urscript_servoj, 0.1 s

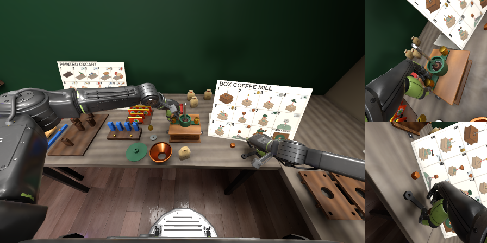R joints 89 81 -118 127 -153 49 -132, 409 -350 29, 10 -30 -95, 94 33 0, 16, tips 18 25 107, 17 68 108, 6 44 74, -10 40 66, -21 39 60. L joints 93 32 -102 95 71 -47 34, 545 50 114, 0 1 -100, -79 61 0, 19, tips 15 -30 125, 24 -64 126, 6 -64 125, -10 -40 66, -22 -39 60. Torso joints 372. Base. Head 0 47. Camera 102 -1 561, 69 0 -73, 0 -100 0
servoj([1.5470, 1.4159, -2.0576, 2.2180, -2.6666, 0.8634, -2.2971]) # right
rq_move(213) # right
set_thumb([0.018, 0.025, 0.107]) # right
set_index([0.017, 0.068, 0.108]) # right
set_middle([0.006, 0.044, 0.074]) # right
set_ring([-0.010, 0.040, 0.066]) # right
set_little([-0.021, 0.039, 0.060]) # right
servoj([1.6297, 0.5618, -1.7781, 1.6613, 1.2455, -0.8277, 0.5958]) # left
rq_move(204) # left
set_thumb([0.015, -0.030, 0.125]) # left
set_index([0.024, -0.064, 0.126]) # left
set_middle([0.006, -0.064, 0.125]) # left
set_ring([-0.010, -0.040, 0.066]) # left
set_little([-0.022, -0.039, 0.060]) # left
set_torso([0.372])
set_base([0.000, 0.000, 0.0000])
set_head([0.0044, 0.8127])

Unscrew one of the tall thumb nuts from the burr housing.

servoj([1.5653, 1.4277, -2.0494, 2.2308, -2.6369, 0.8747, -2.3221]) # right
set_thumb([0.017, 0.026, 0.107]) # right
servoj([1.6423, 0.5504, -1.7711, 1.7015, 1.1350, -0.9137, 0.8374]) # left
rq_move(245) # left
set_thumb([0.016, -0.037, 0.123]) # left
set_index([0.023, -0.059, 0.124]) # left
set_middle([0.006, -0.062, 0.124]) # left
set_little([-0.021, -0.039, 0.059]) # left
set_torso([0.365])
set_base([0.000, 0.000, 0.0002])
